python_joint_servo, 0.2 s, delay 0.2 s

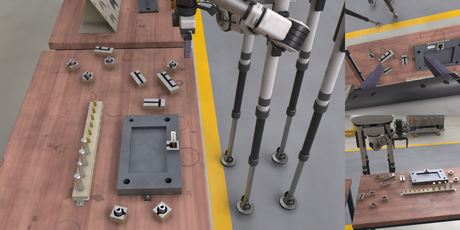R joints -114 105 52 124 -125 -110 -22, 444 228 1145, 0 0 -100, 0 100 0, 110. Torso joints 633. Base. Camera 561 1334 1895, -4 -71 -70, -100 7 -1
arm.servo_j([-1.992, 1.825, 0.913, 2.171, -2.186, -1.925, -0.381])
arm.gripper.move(0.110)
torso.move(0.633)
base.move(0.000, 0.000, 0.000)

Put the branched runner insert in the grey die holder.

arm.servo_j([-1.969, 1.884, 0.946, 2.177, -2.208, -1.856, -0.440])
base.move(-0.001, 0.001, 0.000)
